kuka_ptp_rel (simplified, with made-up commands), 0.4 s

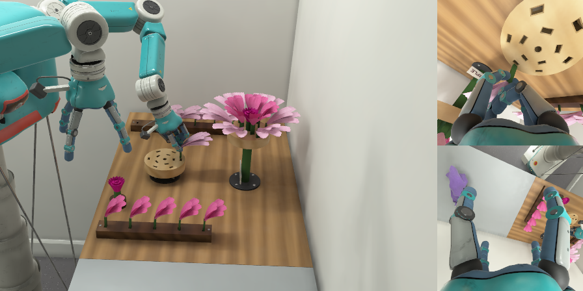R joints 106 44 -77 74 -71 100 143, 512 -152 447, 0 0 -100, 0 100 0, 126, tips 0 -73 123, 72 0 123, 0 72 123, -72 0 123. L joints 48 76 -78 123 41 -67 97, 399 379 107, 36 17 -92, -83 -39 -40, 0, tips 0 -23 80, 8 0 123, 0 6 96, -9 0 123. Torso joints 548. Base. Camera 1065 -817 946, -35 78 -52, 90 43 4

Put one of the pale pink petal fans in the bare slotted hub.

L: PTP_REL {A1 -0.90, A2 -1.06, A3 -0.36, A4 -0.99, A5 -1.81, A6 -0.08, A7 0.76}
